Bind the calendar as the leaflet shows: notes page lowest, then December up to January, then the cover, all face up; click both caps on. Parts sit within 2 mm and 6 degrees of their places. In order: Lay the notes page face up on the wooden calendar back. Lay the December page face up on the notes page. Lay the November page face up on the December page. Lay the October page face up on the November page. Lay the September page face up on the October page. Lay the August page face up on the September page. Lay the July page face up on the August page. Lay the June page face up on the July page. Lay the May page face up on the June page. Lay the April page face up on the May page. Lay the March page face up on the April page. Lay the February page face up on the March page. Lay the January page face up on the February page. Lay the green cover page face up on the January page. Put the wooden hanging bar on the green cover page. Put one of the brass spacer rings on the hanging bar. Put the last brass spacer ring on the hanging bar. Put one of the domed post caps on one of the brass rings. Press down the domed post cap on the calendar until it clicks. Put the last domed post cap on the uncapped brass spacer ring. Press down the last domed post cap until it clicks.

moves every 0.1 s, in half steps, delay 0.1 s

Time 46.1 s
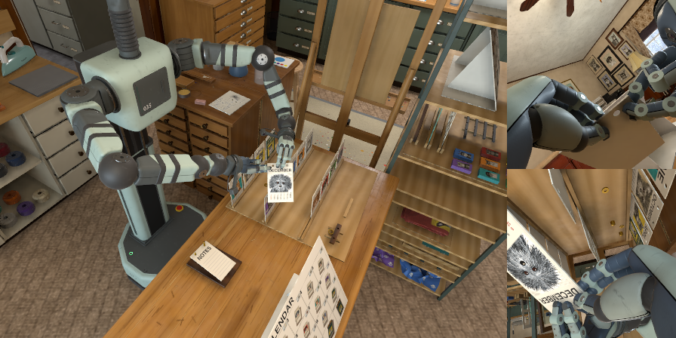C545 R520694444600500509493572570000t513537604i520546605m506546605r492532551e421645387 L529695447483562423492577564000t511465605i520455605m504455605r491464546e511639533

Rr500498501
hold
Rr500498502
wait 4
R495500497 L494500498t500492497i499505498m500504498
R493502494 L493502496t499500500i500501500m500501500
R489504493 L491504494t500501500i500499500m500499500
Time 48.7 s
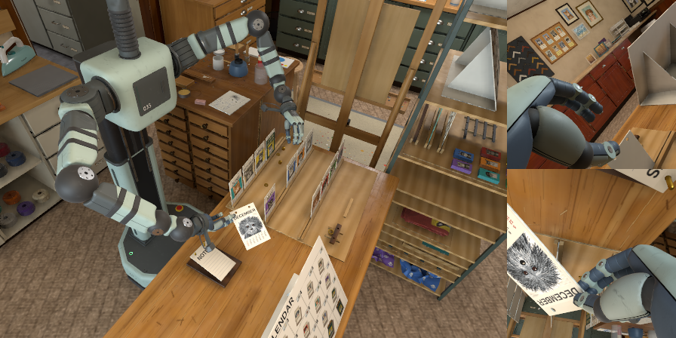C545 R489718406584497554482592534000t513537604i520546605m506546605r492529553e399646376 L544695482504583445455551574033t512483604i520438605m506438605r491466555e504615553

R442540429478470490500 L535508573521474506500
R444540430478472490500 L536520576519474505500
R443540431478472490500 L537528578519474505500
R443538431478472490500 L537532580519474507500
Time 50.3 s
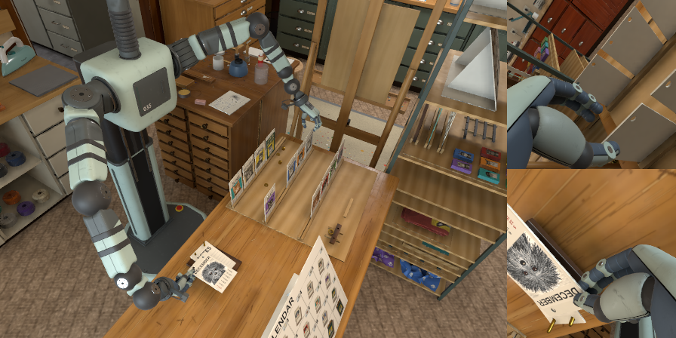C545 R461744372550515586492599488000t513537604i520546605m506546605r492529553e401664381 L570721537509599495412511547033t512483604i520438605m506438605r491466555e505619555

hold
hold
hold
R499498504
hold
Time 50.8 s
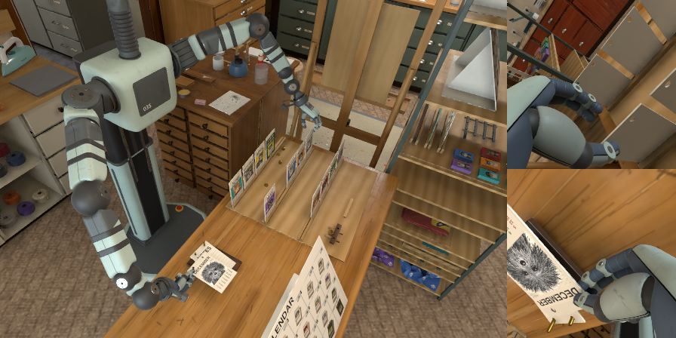C545 R461744372550515585492599488000t513537604i520546605m506546605r492529553e401664381 L570721537510599495412511547033t512483604i520438605m506438605r491466555e505619555

R499496502 L498498501
hold
hold
R498496514501500498500 L501510498499500502500t500498500i500501500m500502500
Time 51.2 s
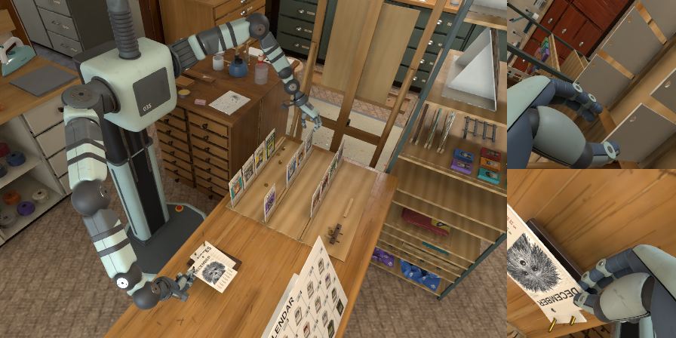C545 R461743372550515585492599488000t513537604i520546605m506546605r492529553e401664381 L570721537510599495412511547033t512483604i520438605m506438605r491466555e505619555

R497492528499498496500 L503522497499502502500t500495500i500504500m500505500
R499488537 L505530497
R498488541499500496500 L502530499t500496500i500504500m500505500
R495492544 L501526498t500496500i500504500m500505500
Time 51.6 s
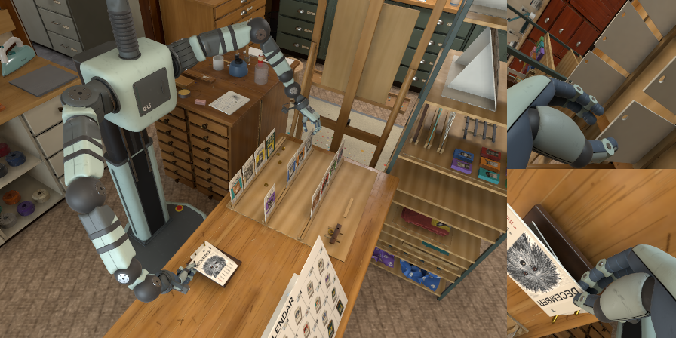C545 R461742378549514586494599487000t513537604i520546605m506546605r492529553e400659379 L571726536509600495413510548025t512479604i520442605m506442605r491466555e507623555

R493496542 L500518500i500504500m500505500
R493500533498498499500 L498508499t500496500i500504500m500505500
R494502523 Lt500496500i500504500m500505500
R497502512500500500500 Lt500496500i500504500m500505500
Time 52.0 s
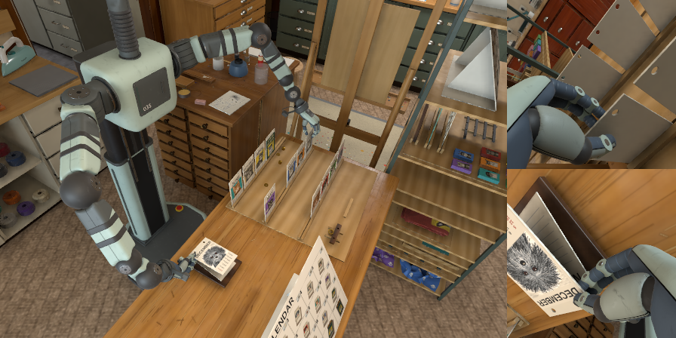C545 R460742386549514586496599486000t513537604i520546605m506546605r492529553e400653377 L571730536509599495413510547015t513475604i520446605m506448605r491466555e508627554

R497504503 Lt500496500i500505500m500505500
R498504501 Lt500496500i500505500m500505500
R498504501 Lt500496500i500505500m500505500
R498504499 Lt500496500i500505500m500505500
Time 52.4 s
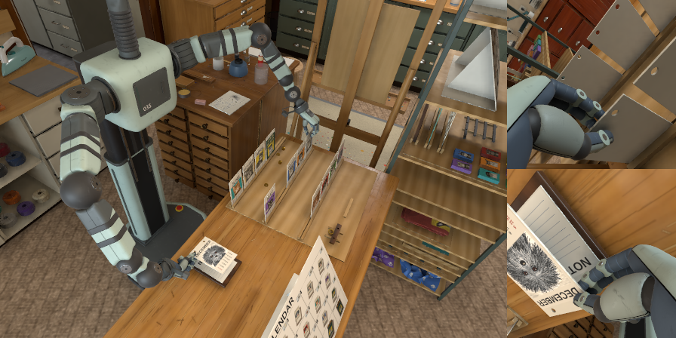C545 R460743386549514586495599487000t513537603i520546605m506546605r492529553e400653377 L571730536509599495413510547005t513470604i520452605m506454605r491466555e508627554

R498506499 Lt500496500i500505500
R498508501 Lt500499500i500502500m500501500
R498512501 Lt500493498i499502499m499504498r500500499
R498516501 Lt501488495i498504497m499506496r500500497
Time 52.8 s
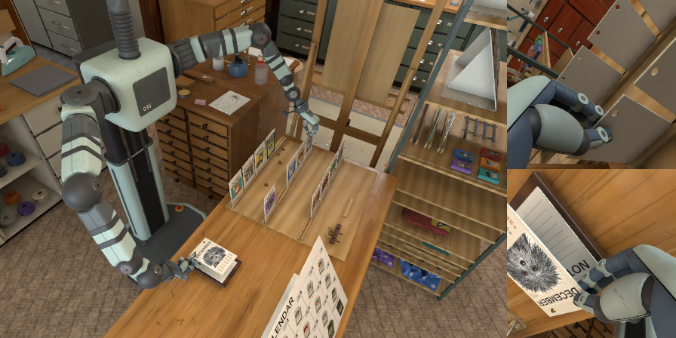C545 R460745386549514586495599487000t513537603i520546605m506546605r492529553e400655378 L571730536509599495413510547000t513469605i520456606m506456606r491466555e508627554

R499516502 Lt502485494i498506497m499508495
R499514502
R498510501 Lt502486495i499506498m499509496r500500498
R498506501 Lr500500498
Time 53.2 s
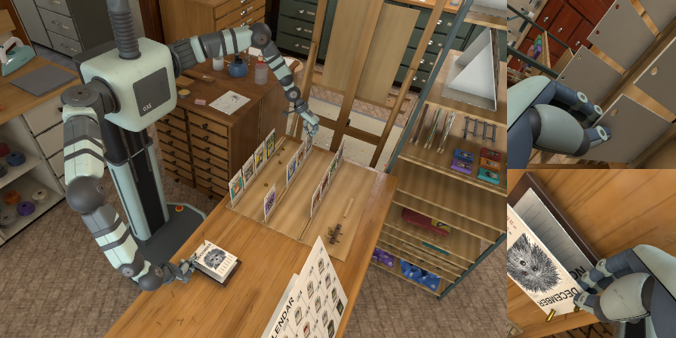C545 R460748386549514586495599487000t513537603i520546605m506546605r492529553e401659379 L571730536509599495413510547000t513467604i519457605m506457605r491466552e508627554

Lr500500498
hold
R498498501 Lt501485494r500499498
Rt501513494i499493497m499494497
Rt500504498i500498499m500498499 L496486501
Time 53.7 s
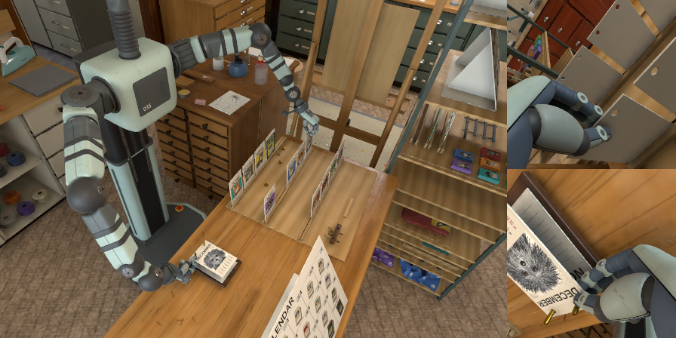C545 R460749386549514586495599487000t513537603i520546605m506546605r492529553e401660379 L571730536509599495413510547000t513467604i519457605m506457606r491465549e508627554

Rt500499500i500501500m500501500 L496470501i499505498m498509495r500499498
L498452501497506497500
Ri499501500m500501500 L499446502491514494500
R498496501t500499500m500501500 L502450499486520490500
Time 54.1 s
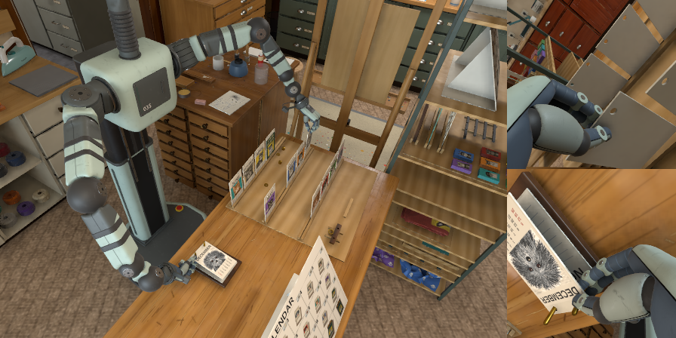C545 R460749386549514586495599487000t513535604i520548605m506547605r492529553e401659379 L571723536510599493414512550000t513467604i519457605m505458605r491464547e507623555

R498494501t500497500i500502500m500503500 L507460498482524489500
R499494498t500493500i500505500m500505500r500502501 L511466499480526489500
R498494491t500493500i500506500r500503501 L509466498481526487500
R498492485i500505500m499502501r500504501 L509466496481526487500
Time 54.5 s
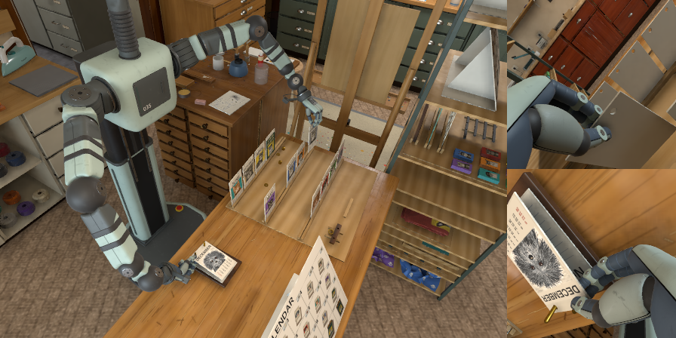C545 R460748386549514586495599487009t513531604i520552605m506551605r492530554e401659379 L574715535515596478425526561000t513467604i519456605m505458605r491464547e504624562

R497490481i500501500r500503501 L507464496481526487500
R497486472t500498501i500499500m499500500 L506466493481524487500
R499480473502502501500i500497500r500501501 L501466488480524489500
R514470504508510502500 L484472465484522490500
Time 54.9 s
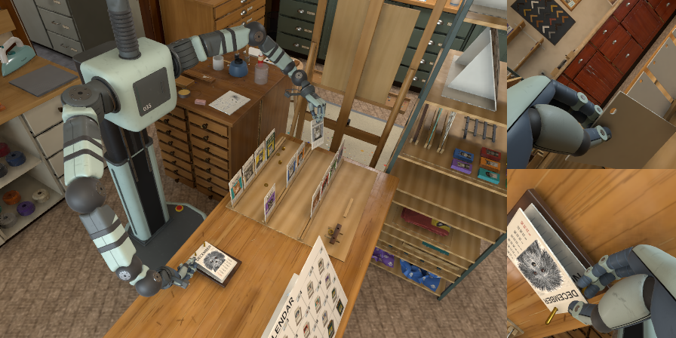C545 R460746381550514586495599487015t513526604i520555605m505552605r492533555e400659379 L576708533519590462441542569000t513467604i519456605m505458605r491464547e503632568

R531460539515520506500 L464478439486518490500
R542452561519524507500 L453484419488516491500
R543450563520526509500 L451488419489514493500
R546450568520528509500 L449488417489514493500
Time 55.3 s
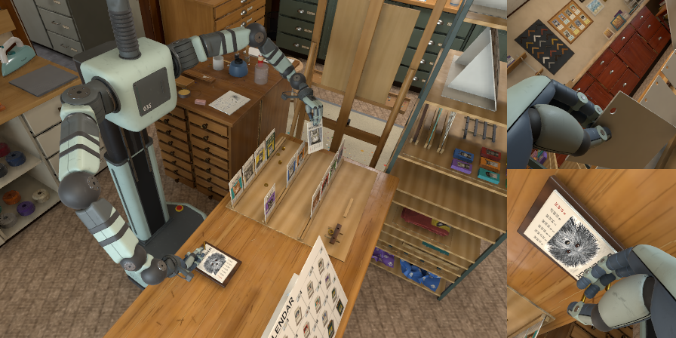C545 R468737389561507579490599499014t513526605i520553605m505552605r492534556e399653377 L569704520519585451454552572000t513467604i519456605m505458605r491464547e504633568

R546450568520528509500 L449488418491512494500
R548448568521528508500 L448488416491512494500
R546448568521528508500 L449488417489514493500
R544450567520526509500 L449490417489514495500e509502473
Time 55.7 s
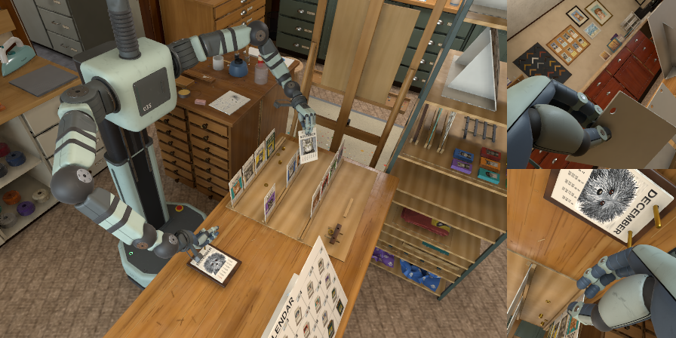C545 R478726403576501565485598516014t513526605i520553605m505552605r492534556e397647376 L559701501518580443463559572000t513467604i519456605m505458605r491464547e506628561

R548448568520526509500 L449490417491512496500
R548450568521528508500 L451488419491512494500
R548450568521528508500 L449488418489514493500
R545450565520526509500 L451490419489514493500
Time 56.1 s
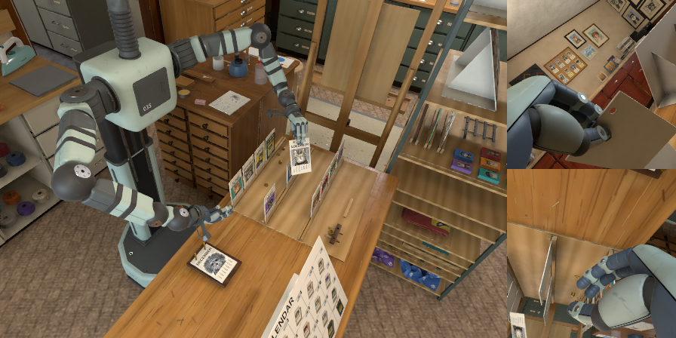C545 R489715417587497548484592535014t513526605i520553605m505552605r492534556e398644376 L549699483516575436472565570000t513467604i519456605m505458605r491464547e508628555

R546448568520526509500 L451488417491512494500
R548448568521528508500 L451490417491512494500
R548448568519528507500 L449488418489514493500
R548448568518528509500 L449490418489514493500t500486494i499505498
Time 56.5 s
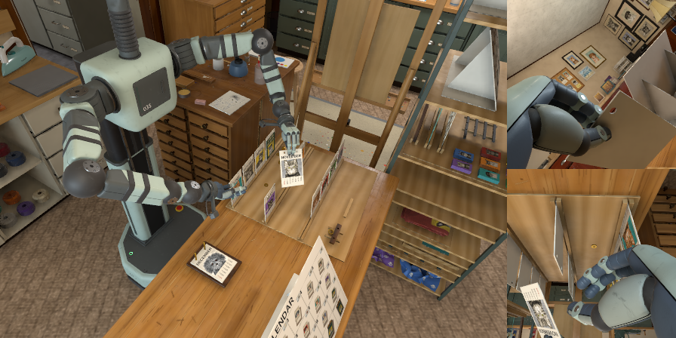C545 R500704431595497530487585551014t513526605i520553605m505552605r492534556e405643378 L539697465513570430482571568000t513467604i519456605m505458605r491464547e510629546

R549448566519526507500 L451490419491512494500
R548462552515520506500 L459490434493510496500
R541478531509512504500 L469492453493508496500
R525488515 L482494473
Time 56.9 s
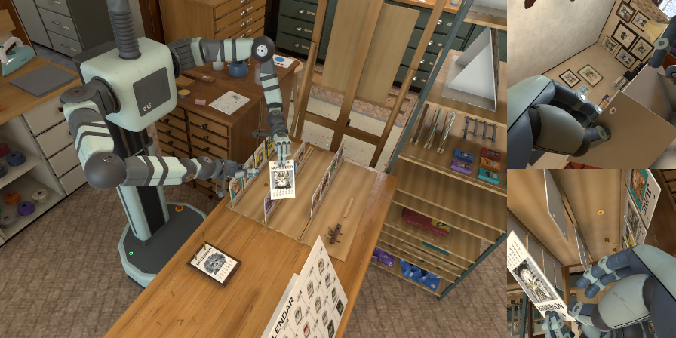C545 R511696442599500513492577563014t513526605i520553605m505552605r492534556e415641383 L530695450509565425491576564000t513467604i519456605m505458605r491464547e511632535

R507496504
hold
hold
hold
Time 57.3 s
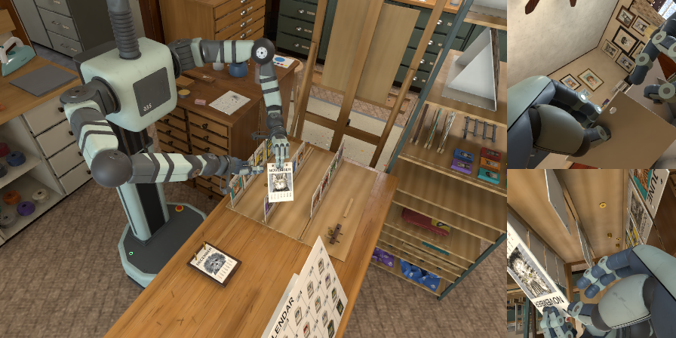C545 R513695443599500512492577563014t513526605i520553605m505552605r492534556e419641385 L529695447509564424492577564000t513467604i519456605m505458605r491464547e511633533

L498498501
R496500499
R497500497
R496500499
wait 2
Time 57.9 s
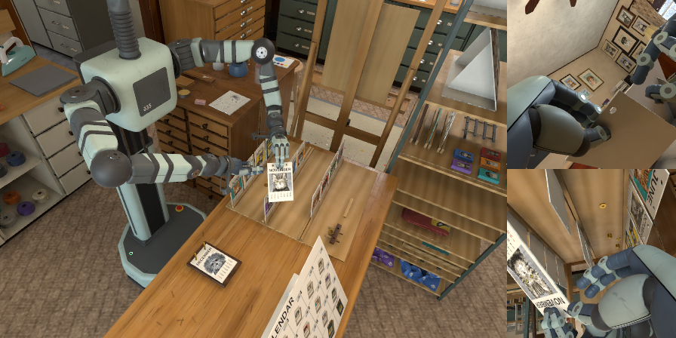C545 R513695443599500512492577563014t513526605i520553605m505552605r492534556e418641385 L529695447509564424492577564000t513467604i519456605m505458605r491464547e511633533

hold
R502494499507496504500
R509490496516492510500
R516488494518490511500
R519490499516490510500
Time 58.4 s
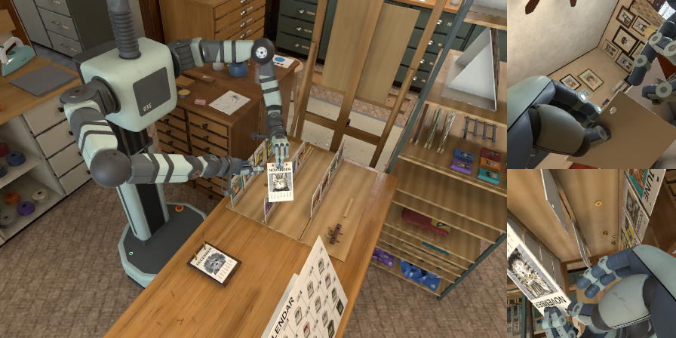C545 R514694443599503515488573567014t513526605i520553605m505552605r492534556e418641385 L529695447509564424492577564000t513467604i519456605m505458605r491464547e511633533

R520496501511494507500
R519498505
R511498505
hold
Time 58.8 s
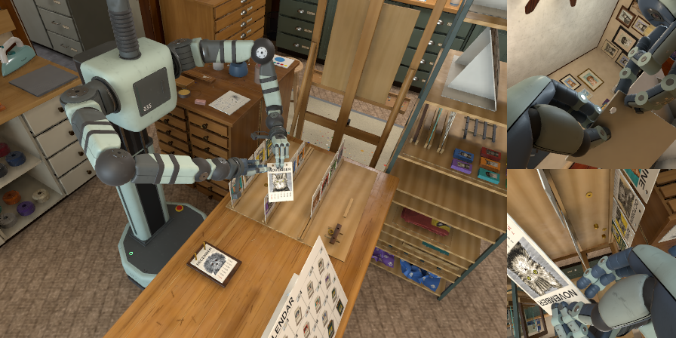C545 R519694443598507520481567572014t513526605i520553605m505552605r492534556e421641387 L529695447509564424492577564000t513467604i519456605m505458605r491464547e511633533

Lt499486495m499509494
hold
Rt500502500i500499500m500499500
Rt500506500i500496500m500495500
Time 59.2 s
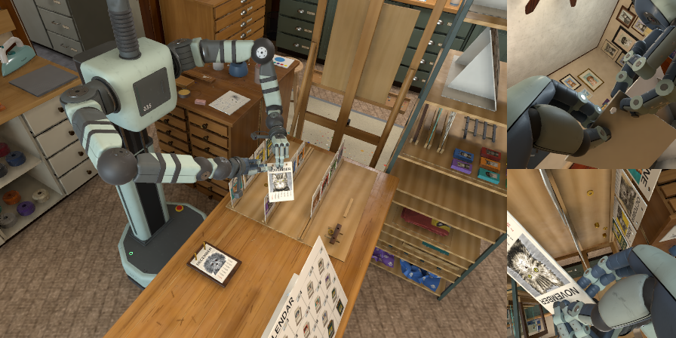C545 R519693443598506520481567572014t513526605i520553605m505552605r492534556e422641387 L529695447509564424492577564000t512467604i519456605m506458605r491464547e511633533

hold
Rt500506500i500496500m500495500
R498498499t500506500i500495500m500495500
Rt500505500m500499500
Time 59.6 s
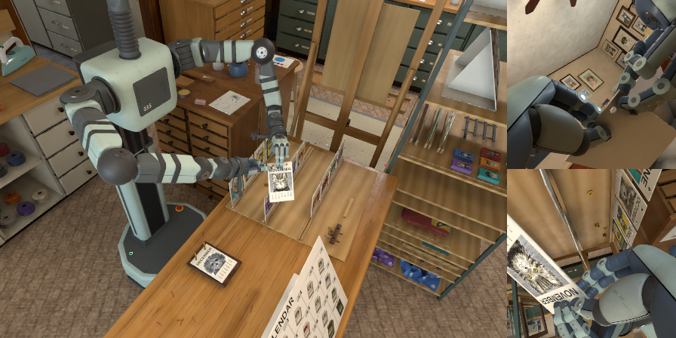C545 R519694443598507520481567572004t513531605i520549605m505548605r492534556e421641387 L529695447509564424492577564000t512467604i519456605m506458605r491464547e511633533

Ri500495500m500501500
Rt500506498i500498499m500497499
Rt501513495i499495498m500492497r500500498
Rt502519491i498492496m499489495
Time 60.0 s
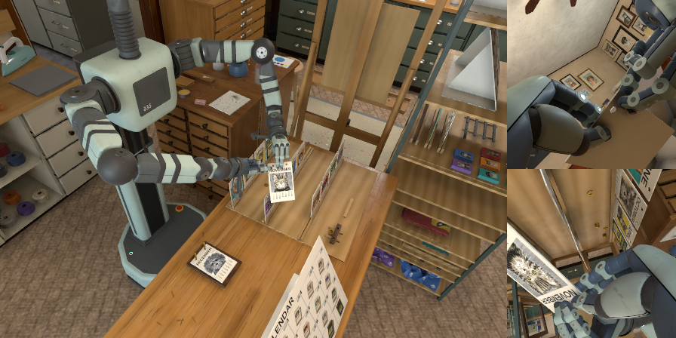C545 R520694443598507520481567572000t513535605i520546606m505547606r492534556e421641387 L529695447509564424492577564000t512467604i519456605m506458605r491464547e511633533

Rt502520491i498490496r500500497
Rr500497499
Rr500497499
Ri497491496
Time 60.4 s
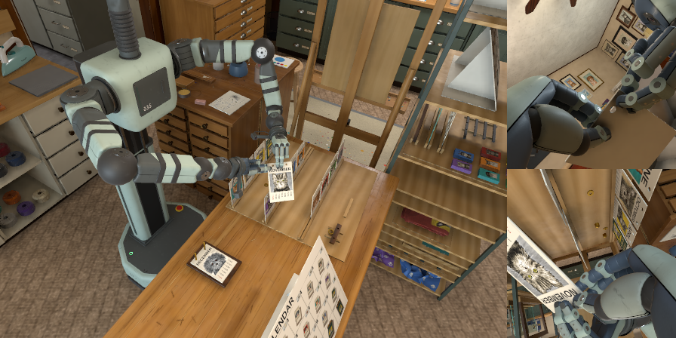C545 R520694443598507520481567572000t513536604i521545605m505546605r492533553e422641387 L529695447509564424492577564000t513467604i519456605m506458605r491464547e511633533

Rr500498501
hold
Rr500498501
hold
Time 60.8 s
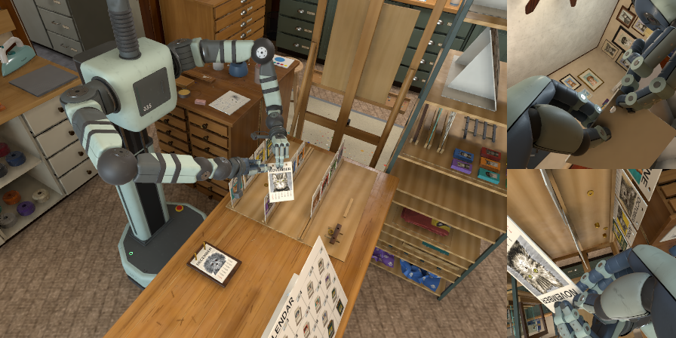C545 R520694443598507520481567572000t513536604i520545605m505546605r492528554e422641387 L529695447509564424492577564000t513467604i519456605m506458605r491464547e511633533

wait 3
R495500497 L495500497t499493497i500503499m499504498
R493502494 L493502494t499500500i500501500m500501500
R491504494 L491504494t500501500i500499500m500499500
R489504493 L489504493
R490504491 L489504493t500501499i500499499m500499499
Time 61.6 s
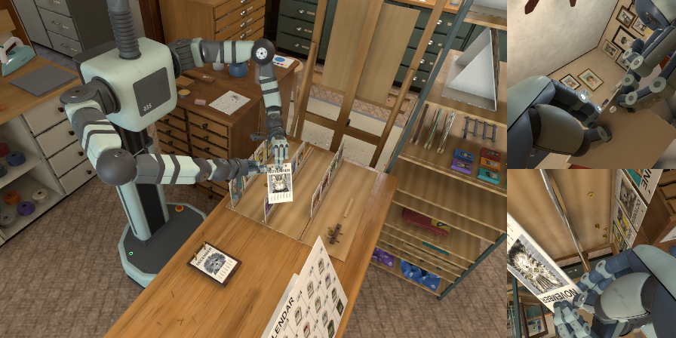C545 R519694442598507520481567572000t513536604i520545605m505546605r492528554e421641386 L528696446509564424492577564000t513468605i520455606m506457606r491464547e511633532

R490506489 L489502495t500501500i500499500
R488512484 L490492508t500505500i500495500m500495500
R484520475498498499500 L490482522504498501500t500508501i500491500m500488500r500501504
R468530456491490496500 L485482533509490504500t500511500i500490499m499484499r500502505
